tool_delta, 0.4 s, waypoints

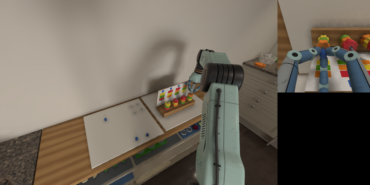R 384 516 650, 0 100 0, -100 0 6, 11, tips 0 -14 146, 10 6 145, -12 7 145. Base. Head -27 39. Camera 662, 0 63 77, 100 0 0

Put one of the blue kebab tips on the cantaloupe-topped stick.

R500500502500500500489t500506497i493495496m507496497 B500500500
